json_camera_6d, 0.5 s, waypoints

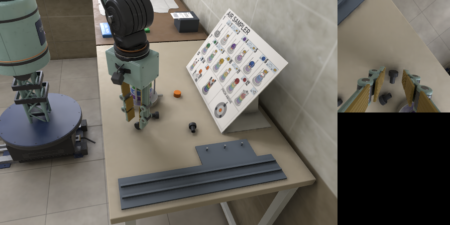R -103 14 841, -4 72 70, -83 -41 38, 43. Base. Camera 632, 7 -75 -66
{"arm": {"position": [-0.103, 0.014, 0.841], "rotation": [-0.559, 0.565, -0.607, -0.828, -0.412, 0.380], "gripper": 0.043}, "base": [0.000, 0.000, 0.000]}

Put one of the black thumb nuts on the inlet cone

{"arm": {"position": [-0.104, 0.036, 0.860], "rotation": [-0.559, 0.564, -0.607, -0.828, -0.412, 0.380], "gripper": 0.043}, "base": [0.000, 0.000, 0.000]}
